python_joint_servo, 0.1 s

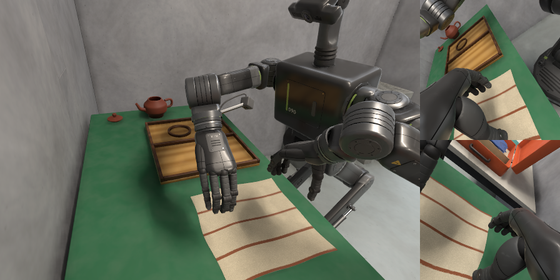R joints 97 -2 -67 64 85 -72 -14, 556 164 104, 0 1 -100, 23 97 1, 80, tips 14 0 124, 21 94 126, 4 94 125, -12 95 122, -28 96 107. L joints 81 68 -49 118 120 -85 -43, 382 226 110, 0 -2 -100, 8 100 -2, 80, tips 15 1 124, 21 -94 125, 4 -95 125, -12 -95 122, -28 -95 107. Torso joints 159. Base. Camera 788 481 466, -46 -73 -51, -86 51 4
right.servo_j([1.698, -0.037, -1.178, 1.109, 1.480, -1.248, -0.245])
right.gripper.move(0.080)
right.move_thumb(0.014, 0.000, 0.124)
right.move_index(0.021, 0.094, 0.126)
right.move_middle(0.004, 0.094, 0.125)
right.move_ring(-0.012, 0.095, 0.122)
right.move_little(-0.028, 0.096, 0.107)
left.servo_j([1.407, 1.191, -0.863, 2.052, 2.091, -1.484, -0.758])
left.gripper.move(0.080)
left.move_thumb(0.015, 0.001, 0.124)
left.move_index(0.021, -0.094, 0.125)
left.move_middle(0.004, -0.095, 0.125)
left.move_ring(-0.012, -0.095, 0.122)
left.move_little(-0.028, -0.095, 0.107)
torso.move(0.159)
base.move(0.000, 0.000, 0.000)

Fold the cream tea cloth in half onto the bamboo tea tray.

right.servo_j([1.713, -0.095, -1.260, 0.978, 1.577, -1.173, -0.372])
right.gripper.move(0.079)
right.move_thumb(0.015, -0.001, 0.124)
right.move_ring(-0.013, 0.095, 0.122)
right.move_little(-0.027, 0.096, 0.107)
left.servo_j([1.346, 1.200, -0.884, 2.078, 2.079, -1.458, -0.843])
left.move_index(0.021, -0.095, 0.126)
